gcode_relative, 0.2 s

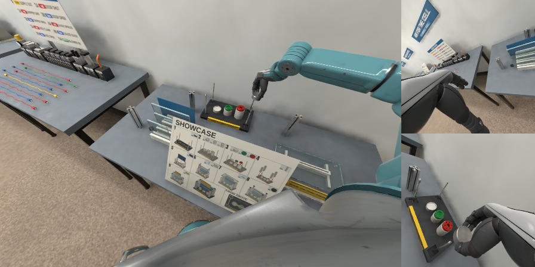R 527 -448 1020, 0 0 -100, 94 -34 0, 36, tips 16 19 124, 24 70 126, 6 70 125. L 423 377 1213, 0 0 -100, -100 0 0, 96, tips 15 12 123, 21 -106 124, 4 -106 125. Base. Head -20 52. Camera 127 -26 1391, 58 -21 -79, -34 -94 0

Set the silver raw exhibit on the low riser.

T1 G91 G1 X0.0 Y0.0 Z0.0 A0.0 B0.0 C0.0 S21.7
M100 (base) 35.7 42.3 -2.4
